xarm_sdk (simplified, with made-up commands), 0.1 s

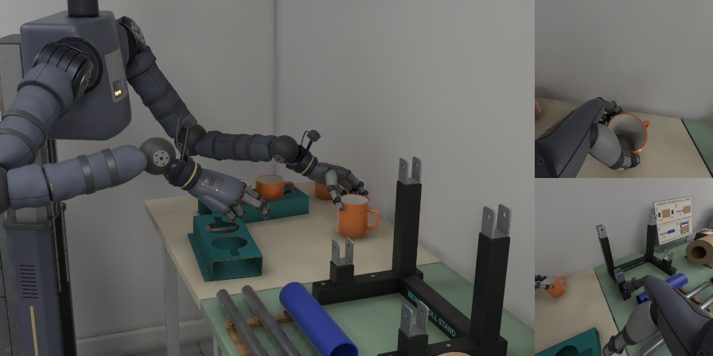R 448 -278 1061, 22 63 -74, 94 -34 0, 96, tips 15 -13 123, 24 106 124, 7 106 125, -10 41 66, -21 39 60. L 689 105 939, 50 -50 -71, -70 -71 0, 72, tips 15 -5 125, 20 -91 125, 3 -92 125, -12 -88 122, -28 -90 109. Base. Camera 645 -1746 1622, -9 94 -32, 100 10 0
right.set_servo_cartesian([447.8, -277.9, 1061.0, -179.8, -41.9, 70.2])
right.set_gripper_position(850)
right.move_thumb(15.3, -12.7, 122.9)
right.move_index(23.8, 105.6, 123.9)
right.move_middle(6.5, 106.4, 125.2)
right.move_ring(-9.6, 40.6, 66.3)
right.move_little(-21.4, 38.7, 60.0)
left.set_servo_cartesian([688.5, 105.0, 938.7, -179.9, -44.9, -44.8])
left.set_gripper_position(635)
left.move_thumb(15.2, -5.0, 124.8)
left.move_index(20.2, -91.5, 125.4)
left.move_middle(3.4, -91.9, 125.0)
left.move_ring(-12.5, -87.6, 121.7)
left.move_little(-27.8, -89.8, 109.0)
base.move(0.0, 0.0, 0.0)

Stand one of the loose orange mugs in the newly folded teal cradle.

right.set_servo_cartesian([447.2, -278.0, 1061.5, -179.9, -41.9, 70.2])
right.set_gripper_position(849)
right.move_thumb(15.4, -12.7, 123.0)
right.move_middle(6.6, 106.3, 125.0)
right.move_ring(-9.6, 40.7, 66.3)
right.move_little(-21.2, 38.6, 60.0)
left.set_servo_cartesian([679.8, 99.6, 959.6, -179.9, -44.9, -46.3])
left.set_gripper_position(507)
left.move_thumb(17.0, -32.0, 122.2)
left.move_index(20.0, -74.5, 125.6)
left.move_middle(3.8, -83.0, 124.4)
left.move_ring(-12.2, -85.0, 121.7)
left.move_little(-27.8, -89.7, 109.4)
